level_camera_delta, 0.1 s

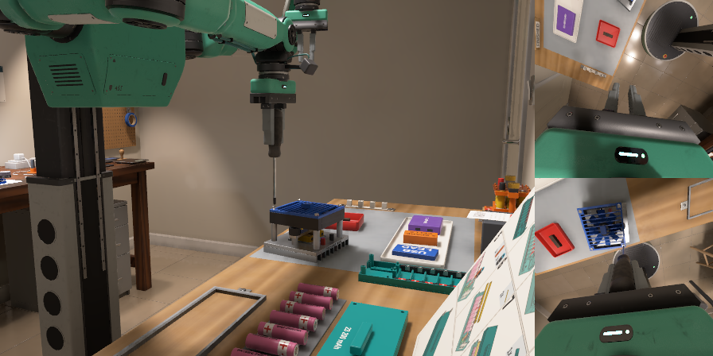R 13 64 963, -1 100 1, -53 0 -85, 29. L 107 -133 1274, -1 100 -1, -98 0 18, 18. Base. Camera 309, 0 15 99, 100 1 0

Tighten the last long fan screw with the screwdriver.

R501500499501441500471 L500500500 B500500500
